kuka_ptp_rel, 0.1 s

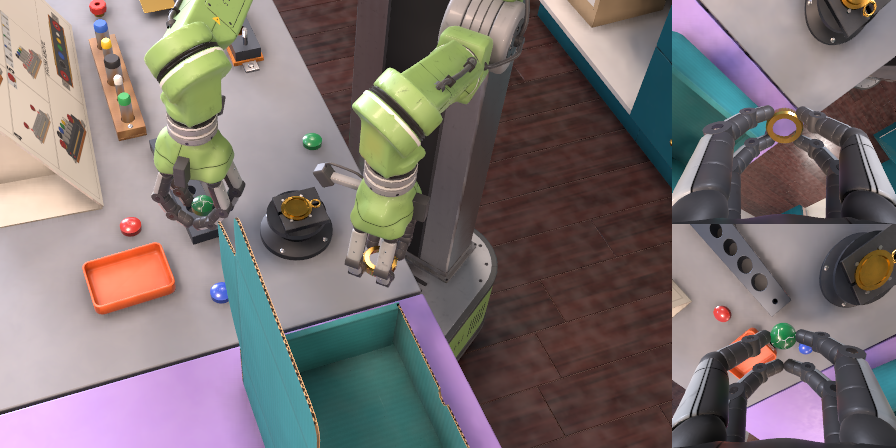R joints -27 10 50 37 139 118 55, 538 23 104, 3 -2 -100, -37 93 -3, 25, tips 18 -21 146, 18 20 146, -18 7 142, -18 -8 142. L joints 9 -4 30 89 115 153 119, 466 260 115, 0 0 -100, -98 -22 0, 23, tips 18 20 145, 18 -19 146, -18 -18 145, -18 19 145. Torso joints 848. Base. Camera 1101 606 1056, -53 -35 -77, -58 81 4

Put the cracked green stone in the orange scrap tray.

R: PTP_REL {A1 1.81, A2 2.85, A3 -1.65, A4 -2.38, A5 1.64, A6 -2.26, A7 -8.71}
R: GRIP(10.5)
L: PTP_REL {A1 0.00, A2 0.05, A3 -0.03, A4 -0.04, A5 0.02, A6 -0.02, A7 0.02}
L: GRIP(8.0)
L: SET_middle({middle_x 1.0, middle_y 0.2, middle_z 0.2})
L: SET_ring({ring_x 1.0, ring_y 0.0, ring_z 1.0})
